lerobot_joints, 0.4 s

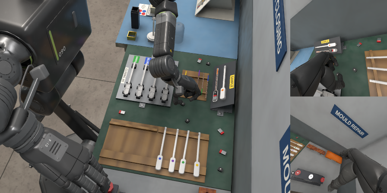R joints 41 111 -9 125 105 -74 31, 311 -383 494, 0 0 -100, 100 0 0, 96, tips 15 -12 123, 21 106 124, 4 106 125, -13 107 122, -28 104 102. L joints 53 40 -92 110 22 -88 124, 405 171 58, 2 -14 -99, -74 -66 8, 16, tips 16 -24 107, 18 -67 108, 6 -44 74, -10 -40 66, -21 -39 59. Torso joints 380. Base. Camera 532 -590 1102, -22 56 -80, 93 36 0
{"right_j1.pos": 40.6, "right_j2.pos": 111.1, "right_j3.pos": -9.5, "right_j4.pos": 125.3, "right_j5.pos": 104.6, "right_j6.pos": -73.6, "right_j7.pos": 30.8, "right_grip.pos": 100, "right_thumb_x.pos": 14.9, "right_thumb_y.pos": -12.0, "right_thumb_z.pos": 123.1, "right_index_x.pos": 21.1, "right_index_y.pos": 105.6, "right_index_z.pos": 124.2, "right_middle_x.pos": 3.9, "right_middle_y.pos": 106.3, "right_middle_z.pos": 125.3, "right_ring_x.pos": -12.5, "right_ring_y.pos": 106.7, "right_ring_z.pos": 121.6, "right_little_x.pos": -28.2, "right_little_y.pos": 104.4, "right_little_z.pos": 102.2, "left_j1.pos": 53.2, "left_j2.pos": 40.1, "left_j3.pos": -91.8, "left_j4.pos": 110.1, "left_j5.pos": 22.5, "left_j6.pos": -87.6, "left_j7.pos": 123.6, "left_grip.pos": 17, "left_thumb_x.pos": 16.5, "left_thumb_y.pos": -24.2, "left_thumb_z.pos": 106.9, "left_index_x.pos": 17.7, "left_index_y.pos": -67.0, "left_index_z.pos": 107.6, "left_middle_x.pos": 6.2, "left_middle_y.pos": -43.5, "left_middle_z.pos": 74.2, "left_ring_x.pos": -9.6, "left_ring_y.pos": -39.9, "left_ring_z.pos": 65.8, "left_little_x.pos": -21.4, "left_little_y.pos": -39.4, "left_little_z.pos": 59.4, "t1.pos": 379.9, "forward.pos": 0.0, "left.pos": 0.0, "turn_left.pos": 0.0}

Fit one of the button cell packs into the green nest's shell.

{"right_j1.pos": 40.6, "right_j2.pos": 111.1, "right_j3.pos": -9.3, "right_j4.pos": 125.2, "right_j5.pos": 104.7, "right_j6.pos": -73.7, "right_j7.pos": 30.8, "right_grip.pos": 100, "right_thumb_x.pos": 14.9, "right_thumb_y.pos": -12.0, "right_thumb_z.pos": 123.1, "right_index_x.pos": 21.1, "right_index_y.pos": 105.6, "right_index_z.pos": 124.3, "right_middle_x.pos": 3.9, "right_middle_y.pos": 106.3, "right_middle_z.pos": 125.3, "right_ring_x.pos": -12.6, "right_ring_y.pos": 106.7, "right_ring_z.pos": 121.6, "right_little_x.pos": -28.2, "right_little_y.pos": 104.3, "right_little_z.pos": 102.2, "left_j1.pos": 55.6, "left_j2.pos": 24.7, "left_j3.pos": -87.2, "left_j4.pos": 83.5, "left_j5.pos": 25.1, "left_j6.pos": -86.1, "left_j7.pos": 126.8, "left_grip.pos": 14, "left_thumb_x.pos": 17.4, "left_thumb_y.pos": -27.1, "left_thumb_z.pos": 105.4, "left_index_x.pos": 17.7, "left_index_y.pos": -64.2, "left_index_z.pos": 106.8, "left_middle_x.pos": 6.2, "left_middle_y.pos": -43.5, "left_middle_z.pos": 73.4, "left_ring_x.pos": -10.2, "left_ring_y.pos": -40.4, "left_ring_z.pos": 64.6, "left_little_x.pos": -20.7, "left_little_y.pos": -39.6, "left_little_z.pos": 58.9, "t1.pos": 379.2, "forward.pos": -0.1, "left.pos": 0.0, "turn_left.pos": 0.0}
